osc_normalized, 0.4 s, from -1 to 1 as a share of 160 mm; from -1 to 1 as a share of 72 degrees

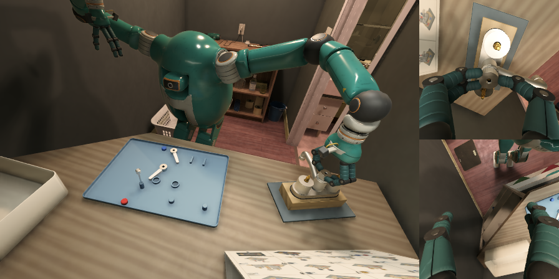R 291 -241 310, 0 1 -100, 0 100 1, 126, tips 0 -75 146, 12 74 147, -12 74 147. L 266 703 128, 0 2 -100, -62 -78 -1, 23, tips 0 22 129, 12 -18 130, -12 -19 131. Base. Camera 783 594 545, -67 -39 -63, -55 83 7

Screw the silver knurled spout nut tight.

[0.000, 0.000, 0.000, 0.000, 0.000, 0.000, -1.00, 0.000, 0.000, 0.000, 0.000, 0.000, 0.000, 0.000, 0.000, 0.000, 0.000, -0.001, -0.002, 0.001, -0.010, 0.467, 0.49, 0.000, 0.050, 0.005, 0.000, -0.047, 0.007, 0.000, -0.049, 0.008, 0.000, 0.000, 0.000]
